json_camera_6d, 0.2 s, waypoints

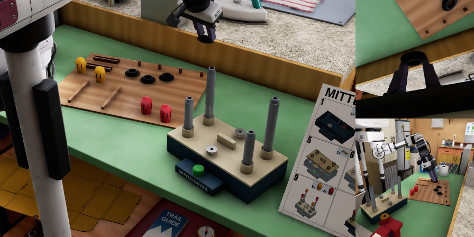R 79 -231 1361, 23 51 83, -79 -40 46, 28. Base. Camera 768, 2 -83 -56
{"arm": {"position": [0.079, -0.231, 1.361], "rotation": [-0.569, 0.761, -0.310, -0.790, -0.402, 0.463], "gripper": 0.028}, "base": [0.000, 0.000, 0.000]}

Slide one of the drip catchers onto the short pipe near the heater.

{"arm": {"position": [0.100, -0.219, 1.273], "rotation": [-0.760, 0.619, -0.198, -0.572, -0.491, 0.657], "gripper": 0.000}, "base": [-0.001, 0.000, 0.000]}
